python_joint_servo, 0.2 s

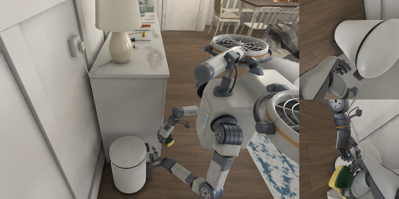R joints -36 18 -3 132 23 -65 -31, 243 -157 399, -3 -15 -99, 74 66 -12, 42, tips 16 12 125, 21 70 126, 4 68 126, -13 64 123, -27 64 109. L joints 6 22 -59 86 35 -20 144, 337 -90 365, 33 -95 -3, -19 -10 98, 50, tips 15 -15 125, 21 -79 125, 4 -79 125, -12 -80 122, -27 -82 109. Torso joints 227. Camera 384 665 1360, -2 -80 -60, -100 2 2
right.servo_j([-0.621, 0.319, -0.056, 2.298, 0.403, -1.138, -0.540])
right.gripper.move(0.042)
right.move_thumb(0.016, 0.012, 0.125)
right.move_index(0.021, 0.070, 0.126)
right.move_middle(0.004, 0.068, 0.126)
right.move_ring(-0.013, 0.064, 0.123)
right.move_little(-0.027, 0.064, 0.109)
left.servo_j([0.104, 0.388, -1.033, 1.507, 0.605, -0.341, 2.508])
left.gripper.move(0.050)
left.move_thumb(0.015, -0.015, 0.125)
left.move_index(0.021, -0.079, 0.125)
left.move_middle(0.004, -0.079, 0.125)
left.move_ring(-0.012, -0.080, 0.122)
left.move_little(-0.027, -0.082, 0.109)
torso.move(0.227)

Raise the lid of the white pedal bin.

right.servo_j([-0.621, 0.318, -0.056, 2.296, 0.403, -1.137, -0.541])
right.gripper.move(0.027)
right.move_thumb(0.015, 0.020, 0.125)
right.move_index(0.021, 0.067, 0.125)
right.move_middle(0.004, 0.066, 0.125)
right.move_ring(-0.013, 0.063, 0.122)
left.servo_j([0.121, 0.286, -1.012, 1.440, 0.564, -0.382, 2.505])
left.move_thumb(0.015, -0.014, 0.125)
